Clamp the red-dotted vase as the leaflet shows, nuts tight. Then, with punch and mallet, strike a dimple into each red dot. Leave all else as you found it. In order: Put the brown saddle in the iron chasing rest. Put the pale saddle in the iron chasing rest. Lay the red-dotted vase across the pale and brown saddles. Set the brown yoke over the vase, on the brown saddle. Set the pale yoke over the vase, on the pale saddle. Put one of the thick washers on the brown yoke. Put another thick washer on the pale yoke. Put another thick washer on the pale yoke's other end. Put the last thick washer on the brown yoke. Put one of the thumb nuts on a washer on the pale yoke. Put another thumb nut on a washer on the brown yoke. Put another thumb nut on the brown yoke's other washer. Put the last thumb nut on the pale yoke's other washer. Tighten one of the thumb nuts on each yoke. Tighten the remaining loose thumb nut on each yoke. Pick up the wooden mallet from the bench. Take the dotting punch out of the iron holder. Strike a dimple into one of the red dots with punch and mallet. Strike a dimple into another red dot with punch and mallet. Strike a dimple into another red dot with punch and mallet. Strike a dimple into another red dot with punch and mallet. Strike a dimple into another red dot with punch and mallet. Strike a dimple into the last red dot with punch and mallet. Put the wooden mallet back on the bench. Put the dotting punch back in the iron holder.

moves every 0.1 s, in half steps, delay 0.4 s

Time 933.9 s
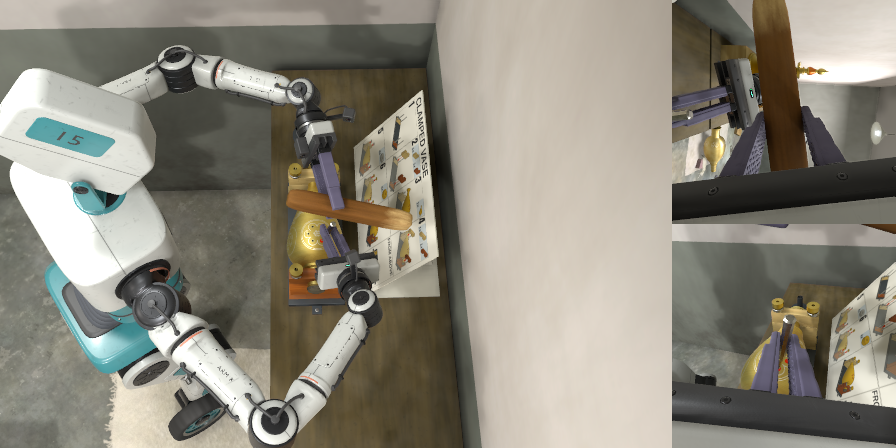C566 R499886422472544586596518522011e474843304 L503845410524515404521403490046e416847501

L536332475506502502500
L510428488
hold
hold
R500490500 L511500512495498503500
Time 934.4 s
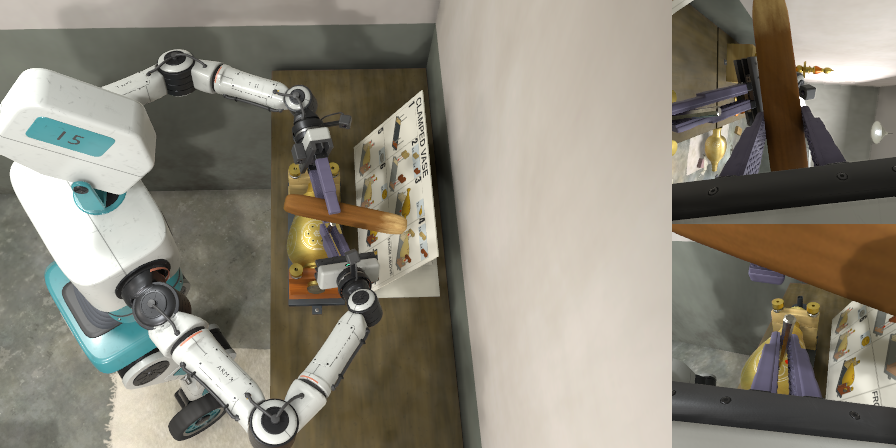C566 R499886422472544586596518522011e474843304 L502847411524515404521403490046e415852503

R504482501499500502500 L524500527489498507500
R511486514494500508500e521484522 L533502545486498511500e504510488
R519502528487498516500e539476544 L539502550483496515500e516508474
R522506533485496516500e546480558 L538502546484496513500
R516512531485498516500e538490551 L529502534488498508500
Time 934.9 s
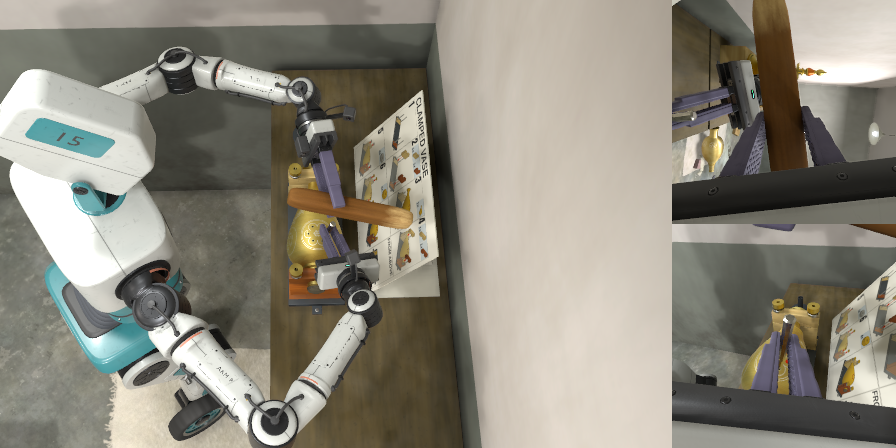C566 R499885422472544585596518522011e474843304 L504844413525513404522403493046e417847500

R508510519491500511500e522502530 L515500517
R501510506
R498508499 L498498499500500500500
R497504497
R498504499
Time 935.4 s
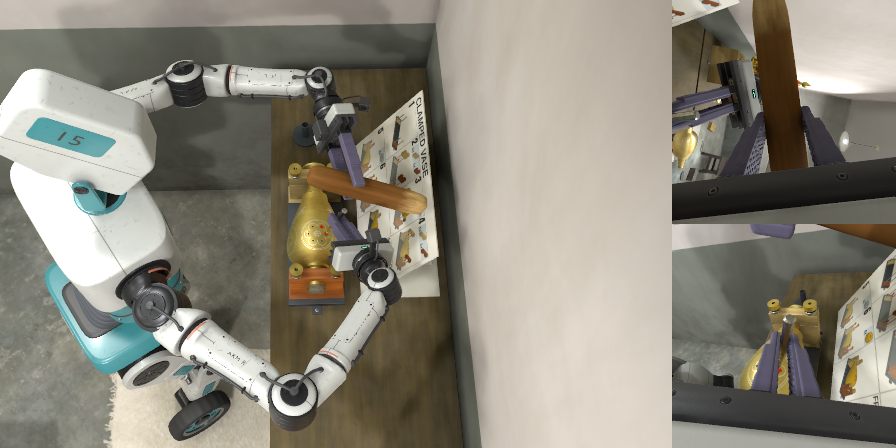C566 R504887429464549579592534521011e484839316 L514845424526504403533406505046e421849492

hold
hold
L474574497
L445652494503502500500
R497504500 L433684497503502503500
L464592497
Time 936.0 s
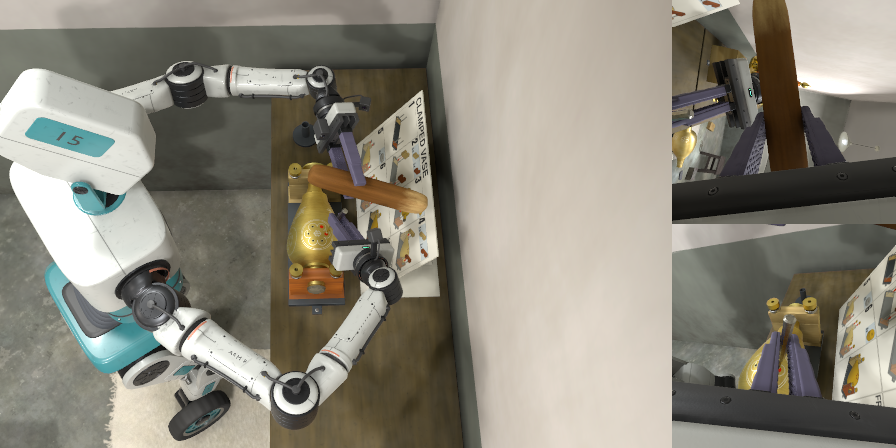C566 R504887429464549579592534521011e484840316 L513845424526504403534406505046e421849492

L511472496506504505500
L551384500504504511500
L560338505494498501500
L526406500
L507474501
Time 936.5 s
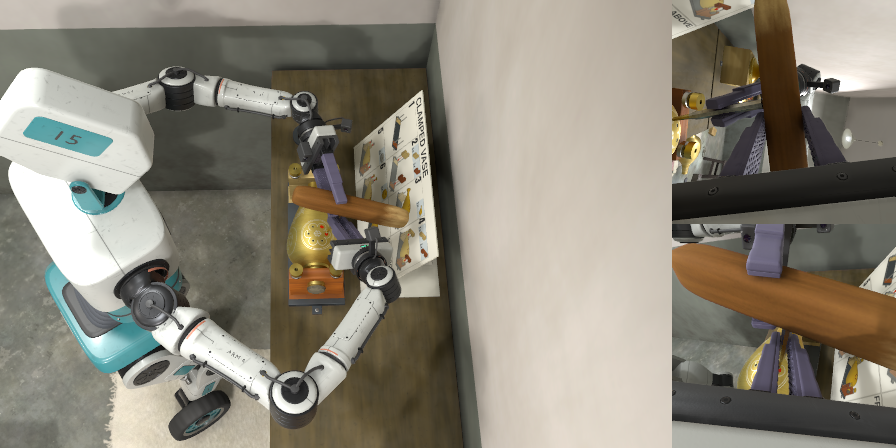C566 R503887429465550579592532520011e484840316 L505866423527502404530405507046e412866501

hold
L500498500
L484540497502502501500
L454628496506504502500
L430698497509504505500
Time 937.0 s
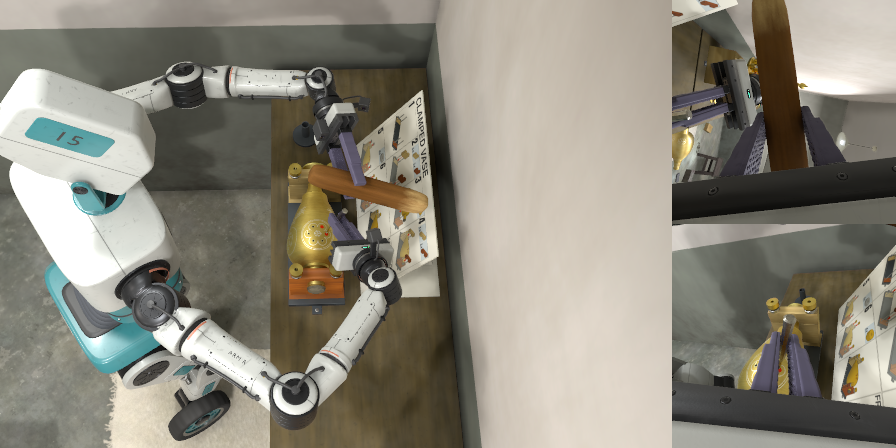C566 R504887429464549579592534520011e484840316 L514845424527502404533406507046e421850493

L456610500503502503500
L517446504499500502500
L560354505495500506500
L555342506490498497500
L518436499495498496500
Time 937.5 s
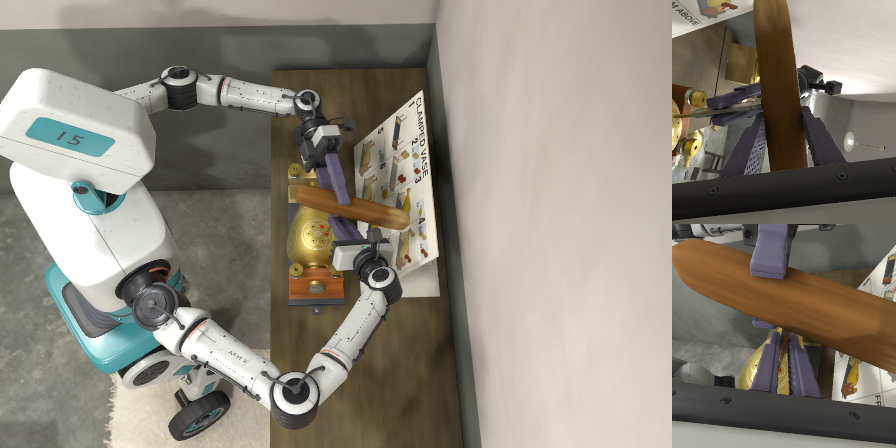C566 R503887429464550579592533521011e484840316 L505866424527501404531405507046e414864500

L505486504
hold
hold
hold
hold
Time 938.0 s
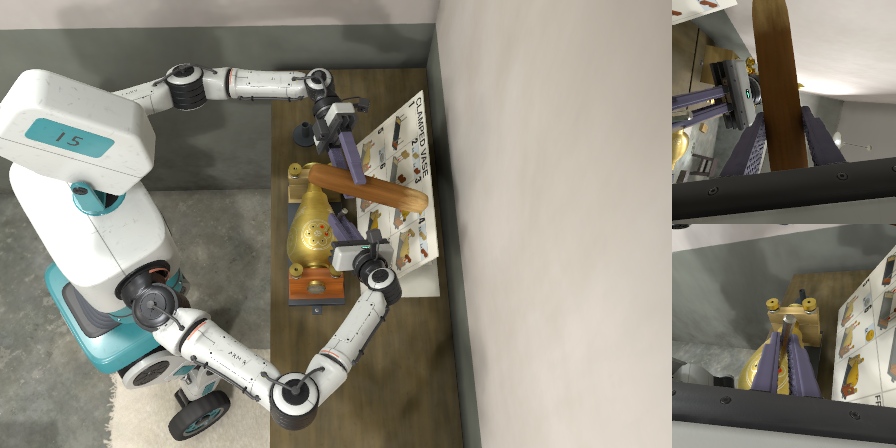C566 R504887429465549580592534520011e484840316 L514845425527500404533406510046e420852493

hold
L500498497
hold
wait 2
L465594495506502502500e471544539
L430692487515506504500e446590557
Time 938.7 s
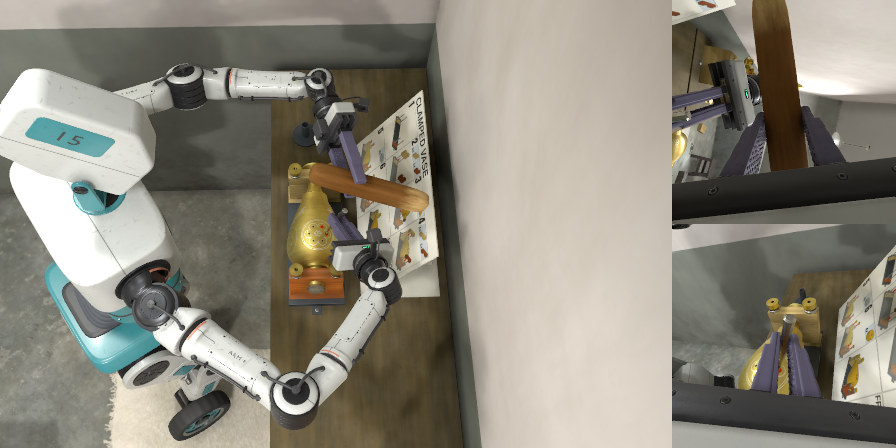C566 R504887429464549580592534520011e484840316 L514845424527499404533406510046e420852493

L434674493511506506500
L499492502500502500500
L548382508498500506500
L564334513489496501500
L529406505
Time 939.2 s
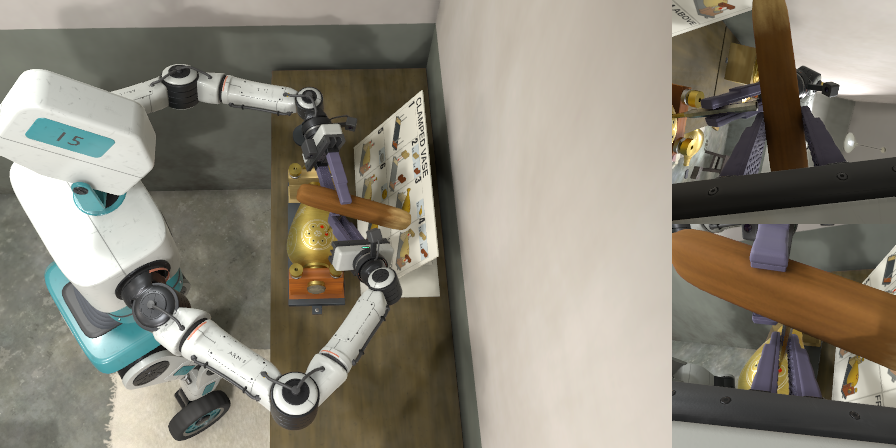C566 R503887429464550579592533521011e484840316 L505866424527501404532405507046e413865501

L507476501
L502498501
hold
hold
hold
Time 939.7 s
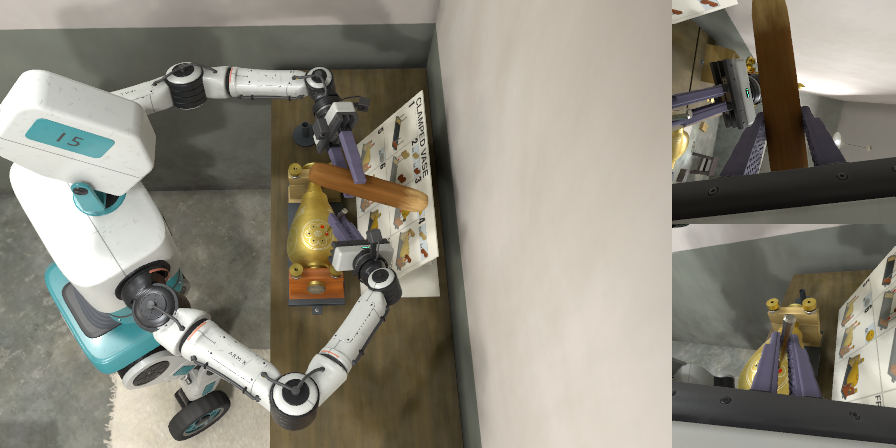C566 R504887429465549580592534520011e484840316 L514845425527500404534406509046e421851493

hold
L500500503
hold
L500498500
hold
R498502499
R500498500 L503500497503496500500
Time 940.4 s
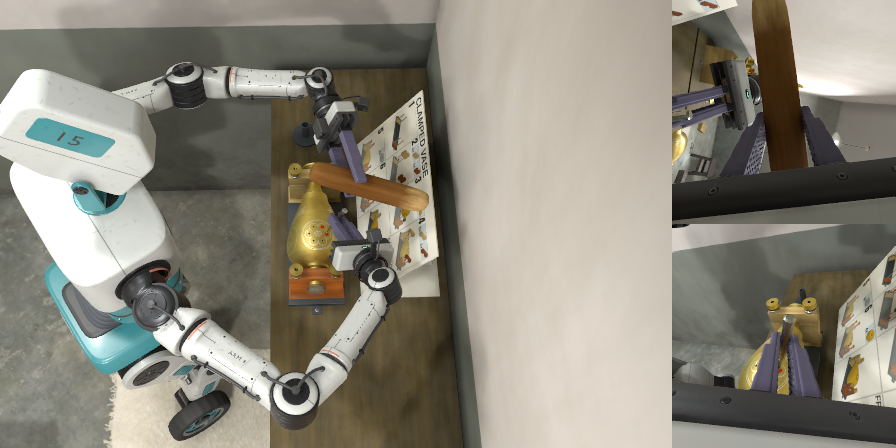C566 R504887429464549580592534520011e484840316 L514845425527499404534406510046e420851493

R501494498 L505500494507492501500
R504496498499500502500 L505500494510488503500
R506500499499500504500 L505500494510486503500
R502504501e503512503 L507502495509488502500
R500504500 L505502497507490501500
R500504500 L501500496
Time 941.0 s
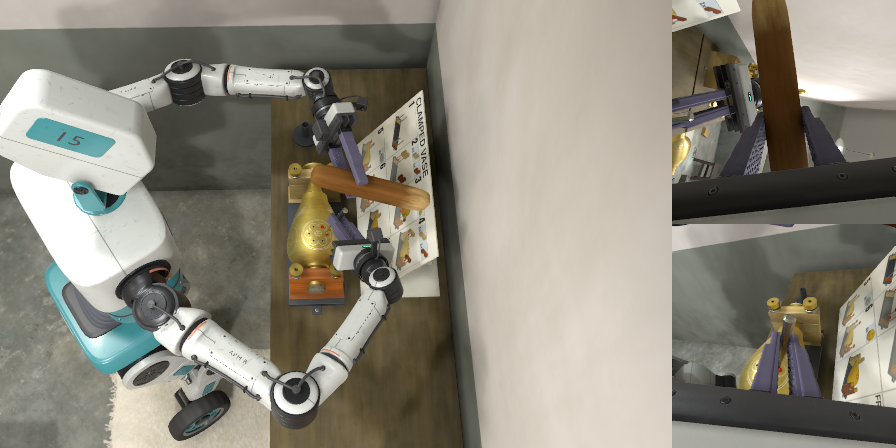C566 R504887429464549579592534521011e484840316 L515845424531504405535407508046e419851495

hold
R500502500500500500500 L500498500
hold
L493516499501500498500
L461600497
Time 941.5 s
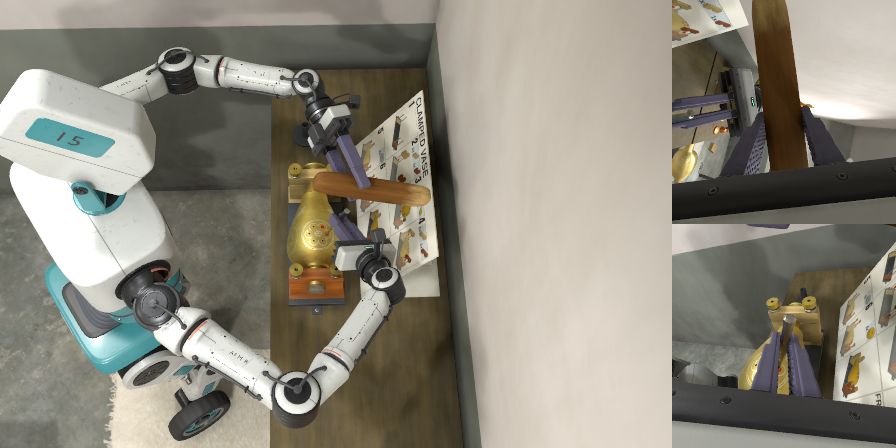C566 R504888429463549579591536520011e485842317 L516846423540511409536407505046e416848501

L425694494500500500500
L440648495
L510462500
L557368497508508512490
L564340500503502505490
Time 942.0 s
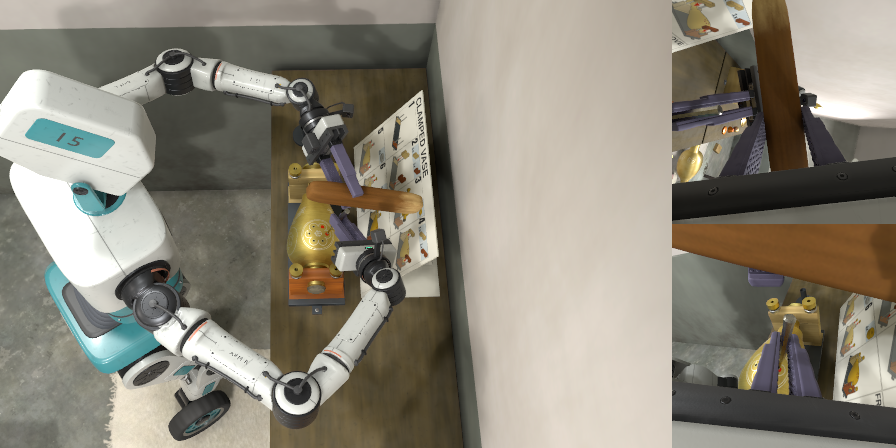C566 R504888429463548579591536520011e485842317 L510861422540512409536407504046e414853504

L523424498503502503490
L503484503
R497502500
hold
hold
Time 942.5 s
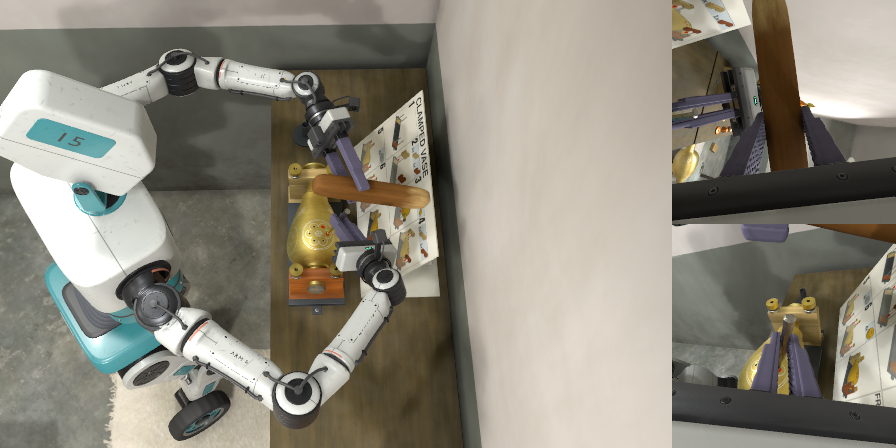C566 R505888429463548580591536520011e485842317 L516846422539511409536407504046e416850501

hold
L463602498500500500500
L423706494499500502500e433620557
L437658495e448594535
L507472501500502503500e509478495
L552382499
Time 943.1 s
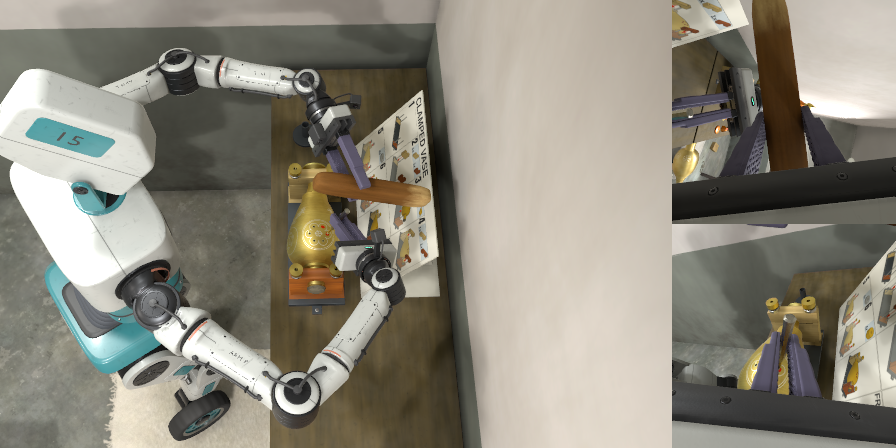C566 R505888429463548580591536520011e485842316 L513854422539512409536407503046e414853503

L564340503
L530412501
L509478502
hold
hold
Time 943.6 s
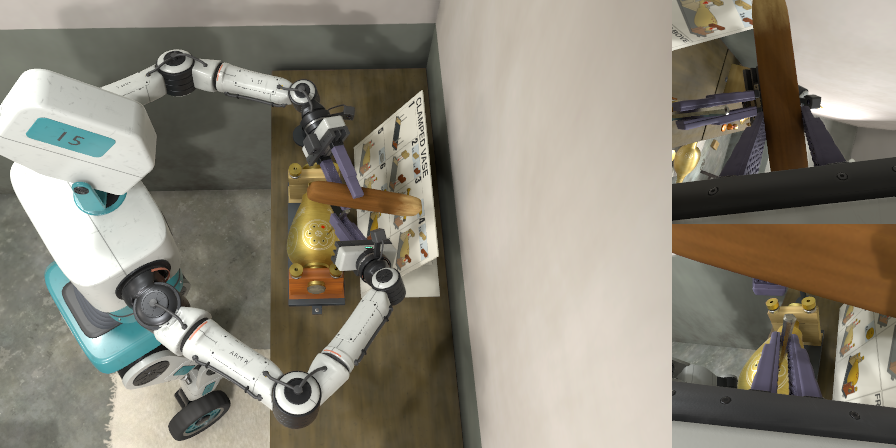C566 R505888429463548580591537520011e485842316 L515851423538512408538408504046e414854504

R503490500 L488494508498502493500
R503482503 L475494521493506489500
R496484515496498492500 L464494532490508484500
R483494525494496485500 L457490537488508483500
R476498527493496484500 L461490533490506484500
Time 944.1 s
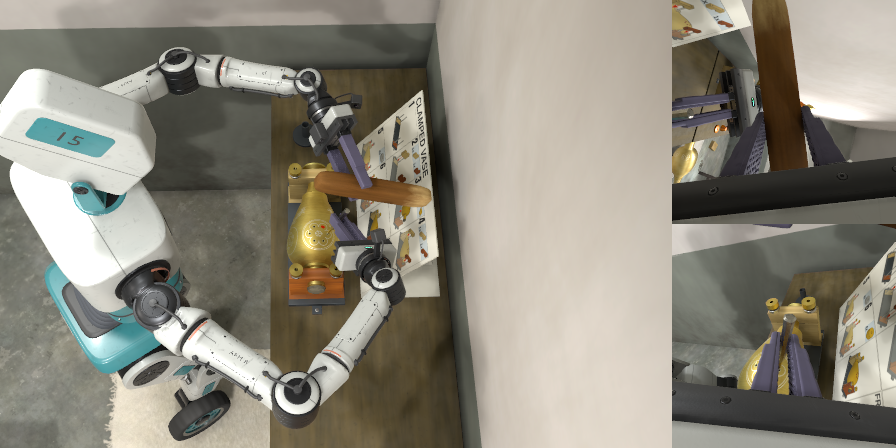C566 R505887429463548579591537520011e485842317 L516845423539511408537407504046e416847501

R478500524493498487500 L470494524492506488500
R486506514495498491500 L484496510495504493500
R493510502
R497508497
R498506499
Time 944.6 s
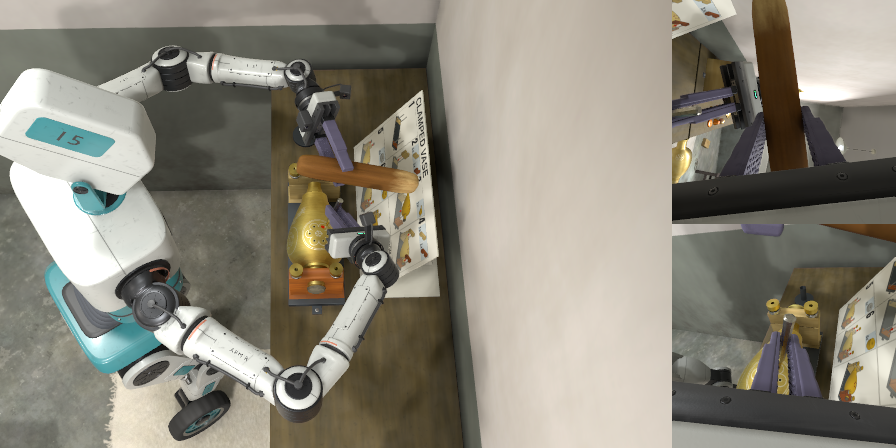C566 R501886434466556576594528521011e486839318 L507844432534498406525404511046e411855507

hold
hold
L467638486
L443730475
L484558495
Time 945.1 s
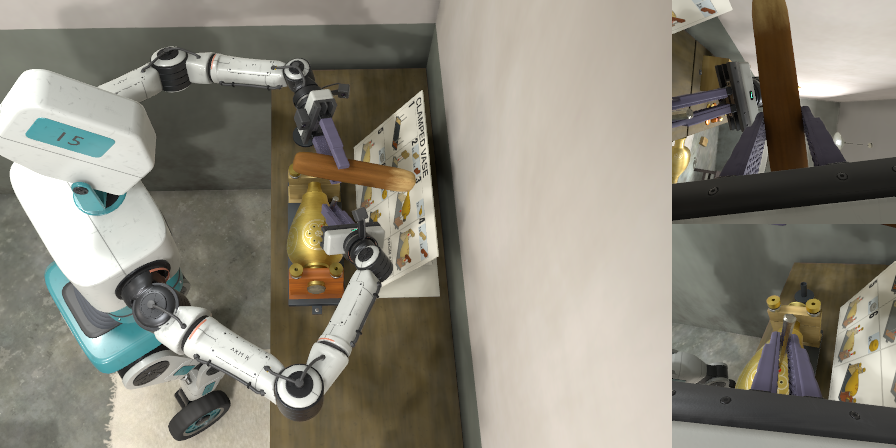C566 R500887435467558574594526521011e486839319 L506844433533497406524404512046e410856508

L534352515
L540332514
R500502497 L513428503
hold
hold
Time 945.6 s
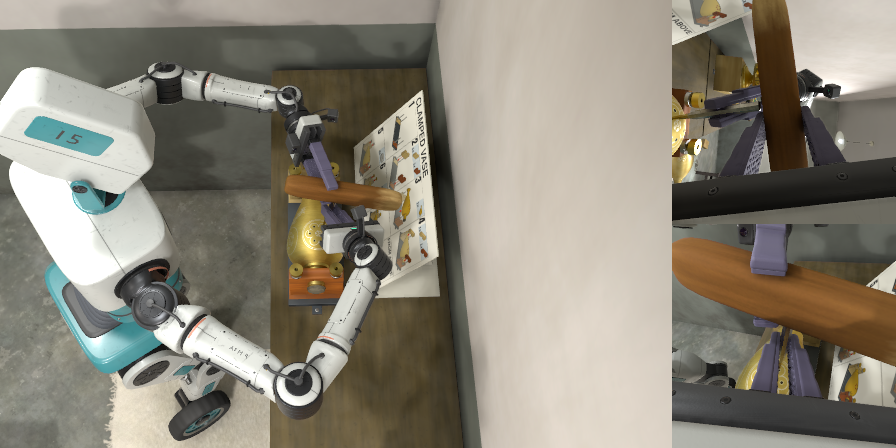C566 R500887435467559574594526521011e486839319 L502860432533495406524404513046e404871509

hold
hold
R498486499 L491504514507498498500
R499466502 L479510532516498500500
R496438515498504499500 L462518559530496501500
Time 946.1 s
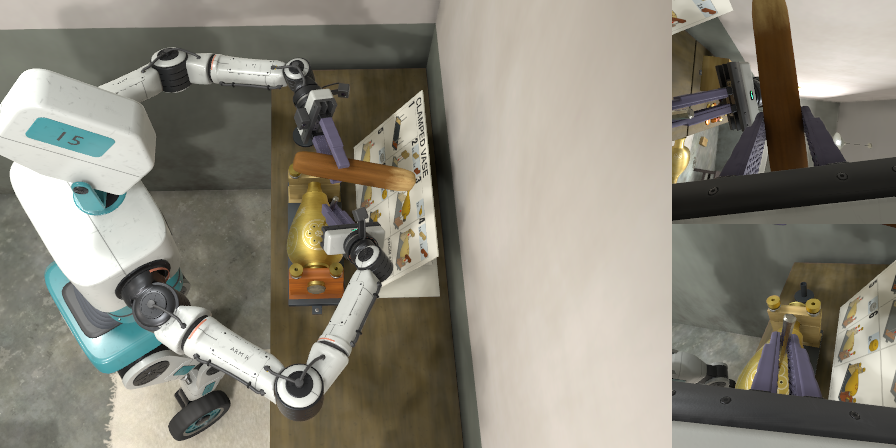C566 R500887435467558574594526521011e486839319 L506844433533497406524404512046e410857508

R493428531495510496500 L447526581540494501500
R489444558491520492500e510454532 L439530597547494502500
R486472584486528491500e517440552 L434534604552496503500e427430549
R482504601486536489500e520434578 L434534606552496503500
R481524606489540488500e513420595 L436532605550496502500
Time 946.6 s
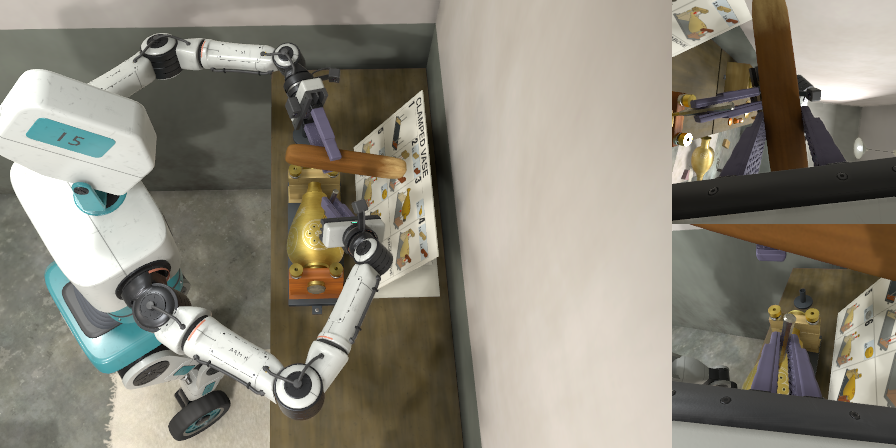C566 R500878437469559574595526519011e486837319 L500847442536513408525403496046e405853514

R483532597493536489500 L442528594547496502500
R486534581496532489500 L449524585542498503500
R488536572496530489500e487440611 L453522577539498503500
R488538572498530490500e498486607 L451520579537498502500
R488542575499530492500e506520607 L452520582537498502500
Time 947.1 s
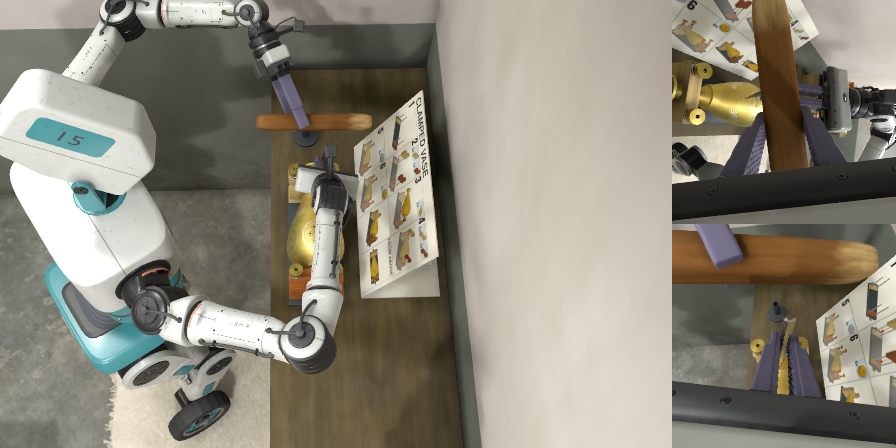C566 R496877461497570572598518487011e490820336 L483857471540554426528416453046e385836528

R489546581503532490500 L448522589542498503500
R485552591504534488500 L441524601549498503500
R482556599507536485500 L433526611550498505500
R482560599510538485500e453566650 L431524614552498506500
R483560594513536484500e438568637 L433522611552498506500
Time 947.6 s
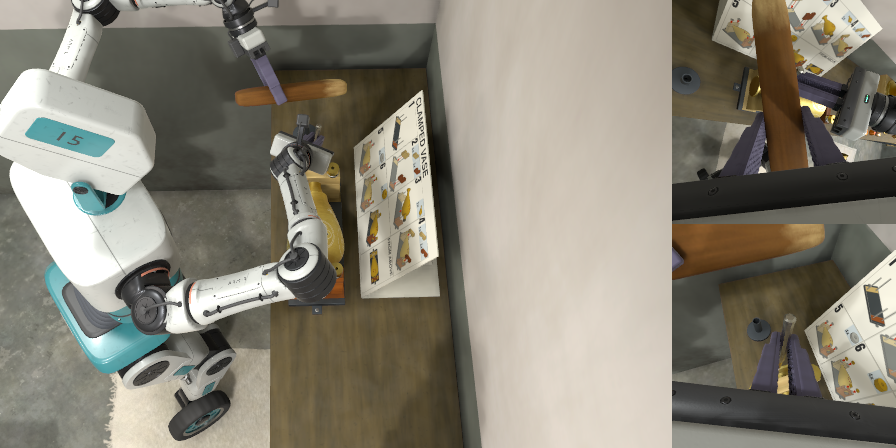C566 R493887482523571566591508460011e490810366 L470863494540578452532440427046e372828532

R485558588513532484500 L438518605550498505500
R486548571512526489500 L448514587540498504500e454496499
R489534548509518492500 L465508559527498501500
R497518523505510494500e476544527 L482504532514498501500
R501508506e494522508 L494500511507500501500
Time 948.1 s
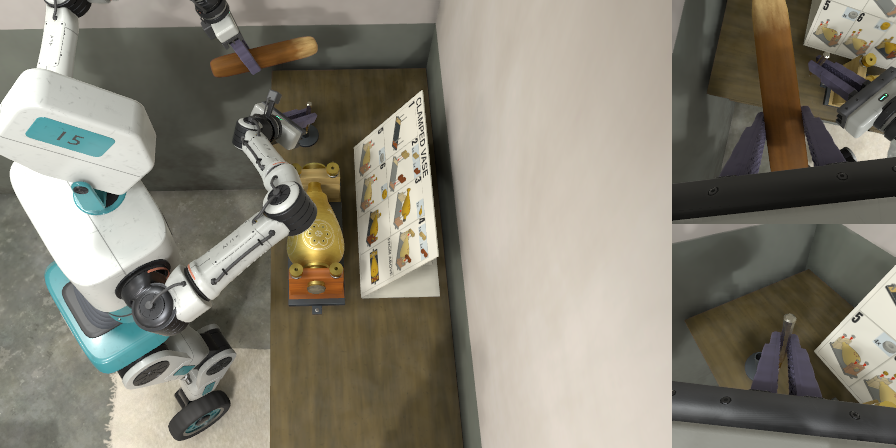C566 R489904511556560558572500430011e477830411 L451871528536593501536487407046e354824534

hold
hold
hold
hold
hold
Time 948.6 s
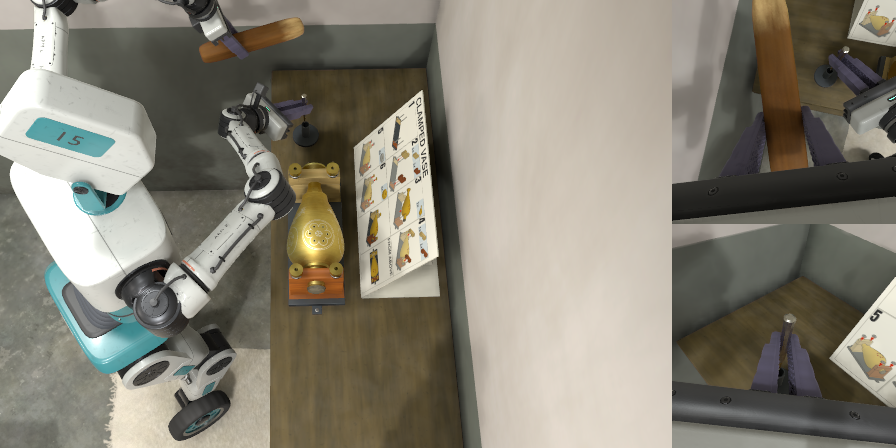C566 R487909518563555555565500424011e470839419 L447872537535593514536500407046e349824534

R501500498
R503500500
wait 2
R498500499
R498502499
R500512500e504520498
